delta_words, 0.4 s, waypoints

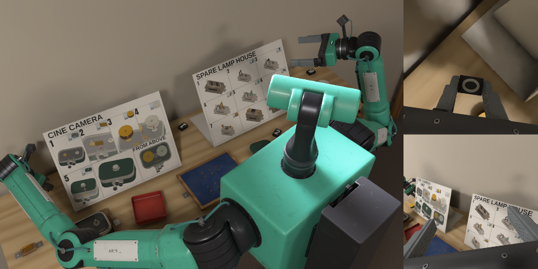R 291 840 1153, -90 29 33, 34 -4 94, 110. L -573 1231 930, 18 91 37, 91 -1 -42, 36. Base. Camera 1298, -1 73 69, 100 2 0

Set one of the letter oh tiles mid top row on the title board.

L right 28 up 134 near 9 tipaway 0 close 6 B500500500
